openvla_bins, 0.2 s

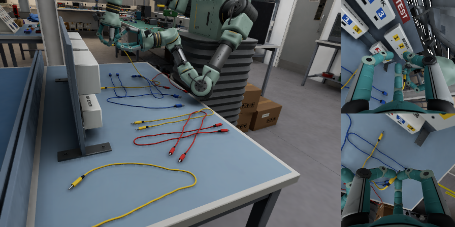R -299 -323 1025, -25 89 38, -44 -46 77, 4, tips 0 -14 132, 5 3 132, -9 6 131. L -224 -311 939, -96 16 -25, -2 -88 -48, 25, tips 0 21 146, 18 -10 146, -18 -10 146. Base. Camera 384, 8 -89 -46

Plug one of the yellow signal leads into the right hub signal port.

127 126 126 128 128 130 0 128 128 128 128 128 128 128 128 128 128 126 132 128 128 128 46 128 128 128 128 128 128 128 128 128 128 128 128
